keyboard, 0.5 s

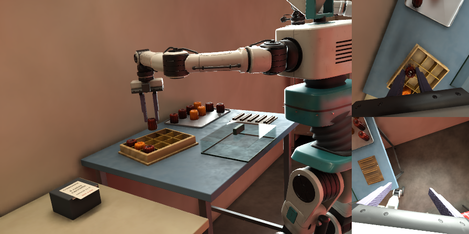R 588 251 1707, 0 100 0, 89 0 45, 128. L -143 393 1374, 1 100 0, 100 -1 -6, 36. Base. Camera 508, -3 28 96, 99 10 0

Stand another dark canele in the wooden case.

L> a37 f3 s41 e1 x1
